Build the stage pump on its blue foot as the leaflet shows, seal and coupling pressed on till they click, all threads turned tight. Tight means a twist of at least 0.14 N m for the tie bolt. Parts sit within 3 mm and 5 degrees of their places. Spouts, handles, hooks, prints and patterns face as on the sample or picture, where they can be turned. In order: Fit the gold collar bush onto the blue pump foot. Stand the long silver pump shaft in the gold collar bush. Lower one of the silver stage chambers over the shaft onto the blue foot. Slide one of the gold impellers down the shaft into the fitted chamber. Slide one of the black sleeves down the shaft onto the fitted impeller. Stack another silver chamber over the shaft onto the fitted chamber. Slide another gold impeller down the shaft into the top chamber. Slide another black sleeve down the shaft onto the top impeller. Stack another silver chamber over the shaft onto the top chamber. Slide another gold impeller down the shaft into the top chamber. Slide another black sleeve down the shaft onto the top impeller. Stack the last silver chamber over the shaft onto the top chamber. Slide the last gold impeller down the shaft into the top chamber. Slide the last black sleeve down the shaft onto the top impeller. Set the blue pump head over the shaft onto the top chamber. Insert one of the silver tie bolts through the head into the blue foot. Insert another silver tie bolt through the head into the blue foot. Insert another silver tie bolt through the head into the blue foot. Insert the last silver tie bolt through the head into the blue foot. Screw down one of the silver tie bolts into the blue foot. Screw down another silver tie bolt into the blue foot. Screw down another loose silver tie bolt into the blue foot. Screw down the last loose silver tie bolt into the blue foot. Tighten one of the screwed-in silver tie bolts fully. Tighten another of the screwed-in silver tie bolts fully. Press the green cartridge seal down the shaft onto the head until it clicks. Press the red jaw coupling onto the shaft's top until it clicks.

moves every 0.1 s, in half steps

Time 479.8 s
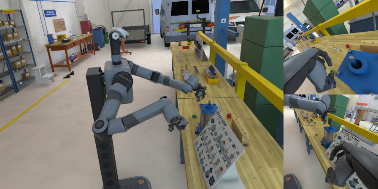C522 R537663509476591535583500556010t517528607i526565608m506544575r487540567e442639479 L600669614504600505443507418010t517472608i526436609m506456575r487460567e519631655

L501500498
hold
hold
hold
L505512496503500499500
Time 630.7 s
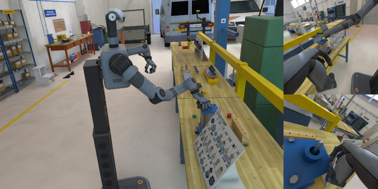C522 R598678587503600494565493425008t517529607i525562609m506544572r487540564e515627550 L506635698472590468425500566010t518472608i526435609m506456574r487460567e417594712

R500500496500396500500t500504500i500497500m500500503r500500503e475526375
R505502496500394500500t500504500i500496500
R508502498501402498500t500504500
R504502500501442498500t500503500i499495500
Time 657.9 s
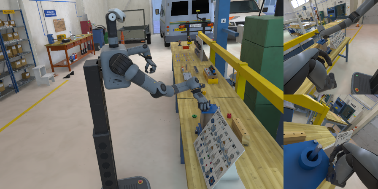C522 R598679588502600493532493405004t517531607i525560609m506544574r487541566e518622560 L506635698472590468425500566010t518472608i526435609m506456574r487460567e417594712

R501496498498464499500t500496500i500501499
R500498496500422500500t500498500i500501499e482546395
R497500494500400500500t501500500i500504500
R500500496500396500500t500501501i500499501m500500501
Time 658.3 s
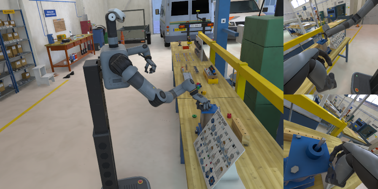C522 R598679587505600495577493437008t517528607i525562608m506544574r487541566e515628543 L506635697472590468425500566010t518472608i526435609m506456574r487460567e417594712

R504502498500396500500t500504501i499496501
R507502500500400500500t500505500i500496500
R504502500502436501500t500505500i499495500
Rt500501500i500501500
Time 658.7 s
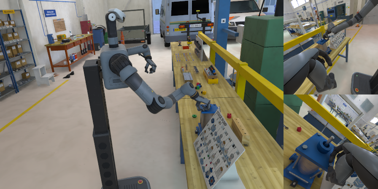C522 R599680587506600498599494488002t517532608i525558609m506544575r487541567e512629523 L506635697472590468425500566010t518472608i526435609m506456574r487460567e417594712

R503498499501502498500t501506497i499493496m500500499r500500499
R503500499501512498500t503515492i499485490m500500497r500500497
R500500500500542500500t504523487i498479485
R498500499500576500500m500500497r500500497
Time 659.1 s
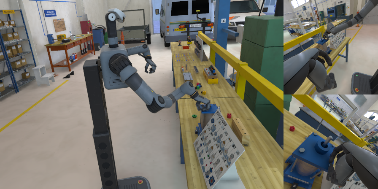C522 R599679587506600497594493467000t515533607i525556608m506544572r487541564e512630527 L506635697472590468425500566010t518472608i526435609m506456574r487460567e417594712

R498500499500594500500t505521489i499480487m500500497r500500497
R496500500500598500500t506517491i499484490e521482612
R496500500500600500500t503507497i500494497m500500501r500500501
R495500501500594500500t501499500i500500499
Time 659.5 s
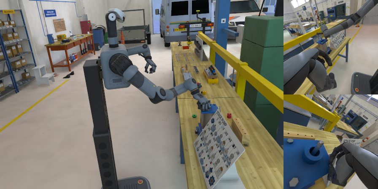C522 R599679587503600494548493413000t514534608i525556609m506544571r487541562e516627550 L506635697472590468425500566010t518472608i526435609m506456574r487460567e417594712

R494500503499564502500t501498500i500502500
R494498503499524502500t501497500
R497498501500468500500t500496500i500502500
R501500498501422498500t500495500i500505499
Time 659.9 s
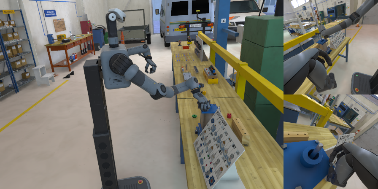C522 R599679588503600493547493412004t515530607i525559609m506544572r487541564e517623557 L506635698472590468425500566010t518472608i526435609m506456574r487460567e417594712

R500500496500400500500t501497500i500506499m500500502r500500502e474550374
R500500496500396500500t503502500i500499500m500500503r500499503
R505502496500396500500t503505500
R507504500502398501500e487492386
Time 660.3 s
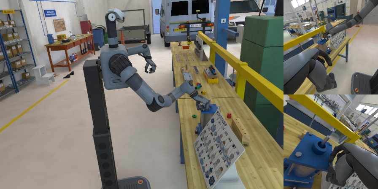C522 R599679587506600497594493468004t517531608i525560609m506544575r487540566e512631532 L506635697472590468425500566010t518472608i526435609m506456574r487460567e417594712

R504502500502432501500t501504500i500495500
Rt501503498i500497498
R502500501501500498500t501510495i499490494m500500497r500501498
R503500499501508498500t502515492i499486491r500500497
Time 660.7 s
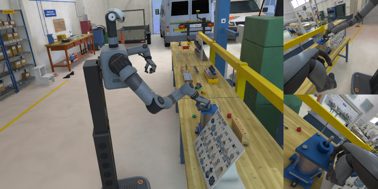C522 R599680587507600498599493486001t517533607i525557608m506544573r487540565e512629523 L506635697472590468425500566010t518472608i526435609m506456574r487460567e417594712

R502500501500538500500t501512494i499490493m500500497
R500500500500574500500t502513495i499489494m500500497r500500497
R498500499500594500500t504515493i499487492m500500497r500500497e515500601
R498500499500598500500t504514494i499488493
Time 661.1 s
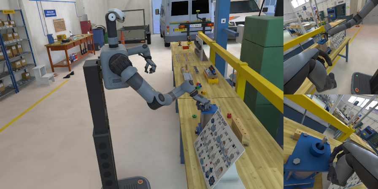C522 R599679588505600495578493437000t515533607i525557609m506544570r487540562e513630537 L506635698472590468424500566010t518472608i526435609m506456574r487460567e417594712

R497500498500598500500t502506498i499495497m500500501r500500501
R496500500500596500500t501499500i500500499m500500502
R494500499499568502500t502497500i500502500r500500502
R490498497t501496500i500503500 L498498496
